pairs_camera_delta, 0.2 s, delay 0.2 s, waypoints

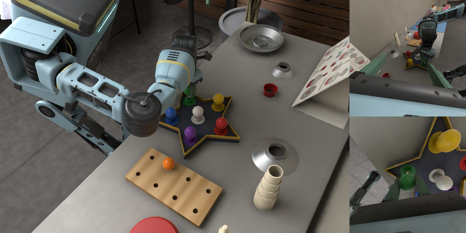R 53 -98 1077, 8 64 76, 62 56 -54, 38. L 179 -428 1016, -9 94 -33, -89 7 44, 110. Base. Camera 838, -8 -65 -76

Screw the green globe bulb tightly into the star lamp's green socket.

R: position x=+1 y=+10 z=+11 rotation rx=-0.3 ry=-0.3 rz=-0.2 grip=-7 | L: position x=+0 y=+0 z=+0 | base forward=-1 left=+0 turn_left=+0.0
